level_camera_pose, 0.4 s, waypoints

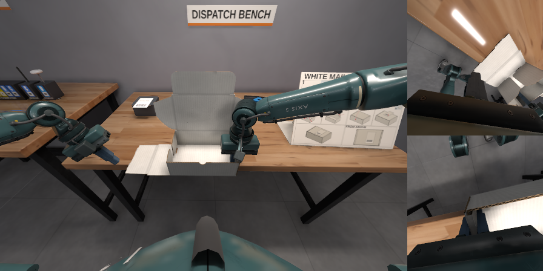R 112 394 309, 1 100 -1, -100 1 2, 9. L -308 369 305, 43 90 4, 80 -40 45, 0. Base. Head 1 40. Camera 1200, 0 64 76, 100 0 0
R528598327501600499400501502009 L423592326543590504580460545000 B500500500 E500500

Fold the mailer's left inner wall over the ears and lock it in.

R528599328502600499400502502000 L416597324547588500584455530000
